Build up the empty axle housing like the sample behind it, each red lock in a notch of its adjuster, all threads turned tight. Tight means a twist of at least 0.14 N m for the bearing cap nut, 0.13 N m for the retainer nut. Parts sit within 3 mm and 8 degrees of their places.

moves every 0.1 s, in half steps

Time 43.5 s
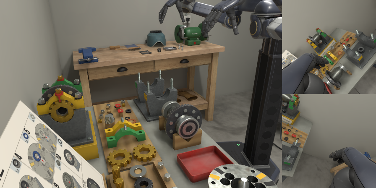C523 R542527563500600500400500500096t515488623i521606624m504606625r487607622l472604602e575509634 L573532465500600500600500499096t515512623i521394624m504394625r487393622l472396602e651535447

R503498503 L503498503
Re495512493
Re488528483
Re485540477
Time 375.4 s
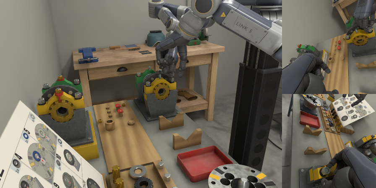C523 R533583497500600500464500407015t516529625i515573627m507544574r490541566l479539560e523514597 L523555424500600500572500431027t515483624i515424625m506457574r490460566l478461560e600540375

R491502464i500493499e463524457
R532500467i500498500e461520452
R549500491i499502500e481516476
R546498523t505505499i500502500e510506516
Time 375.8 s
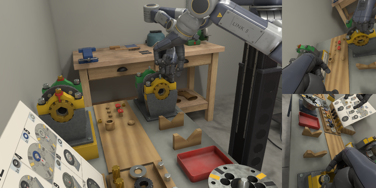C523 R532584492500600500464500407016t511523625i515564625m507544574r490541566l479539560e516518589 L521555425500600500572500431027t515483624i515424625m506457574r490460566l478461560e599540375

R512498539t504506499e533488548
R472500537t501501499
R453502513
R453504482t499499500i499493499
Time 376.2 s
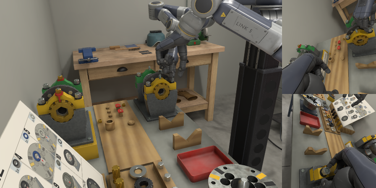C523 R533583497500600500464500407014t516529624i516573626m507544574r490541566l479539560e523515597 L523555424500600500572500431027t515483624i515424625m506457574r490460566l478461560e600540375

R488500464i500492499
R531498466i499499500
R550500490i499503500e479514472
R546498523t506505500i500502500e510502519
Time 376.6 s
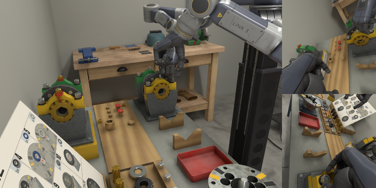C523 R534584492500600500464500407015t512523625i515564625m507544574r490541566l479539560e516518589 L521555425500600500572500431027t515483624i515424625m506457574r490460566l478461560e599540375

R514498540t505507499e534488547
R472500537t501502500e542476553
R453502513e521480522
R452504483t499499500e486494483
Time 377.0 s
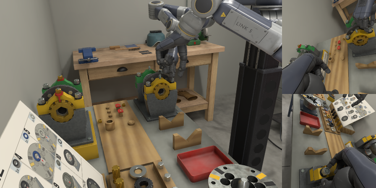C523 R531583497499600500464500407013t516529624i515570626m507544574r490541566l479539560e523514597 L523555424500600500572500431027t515483624i515424625m506457574r490460566l478461560e600540375

R490502465i499493499e465508458
R531498466i499499500e461518452
R547498484i499503501e476518467
R539498503t505505500e495508496
